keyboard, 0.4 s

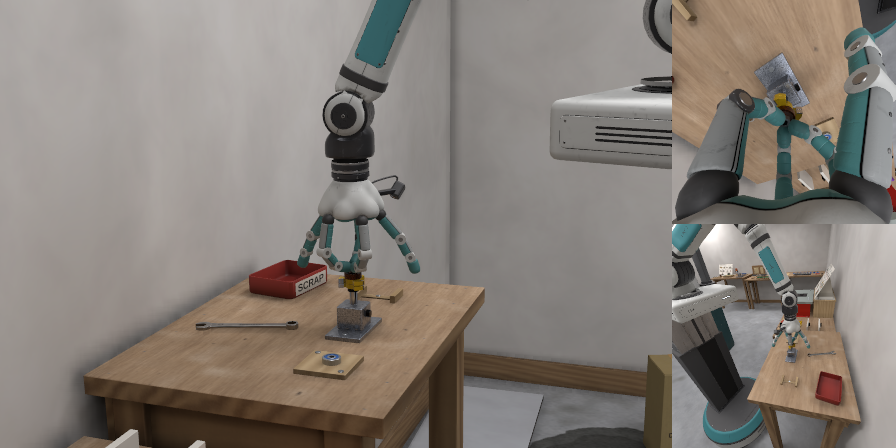R 17 395 1406, 0 100 0, -29 0 -96, 9, tips 0 -12 132, 94 -31 143, 8 11 132, -7 10 132, -94 -31 143. Base. Camera 498, -1 22 98, 100 2 0

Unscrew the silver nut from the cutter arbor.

> q45 x9 index -3 1 1 little 3 1 1
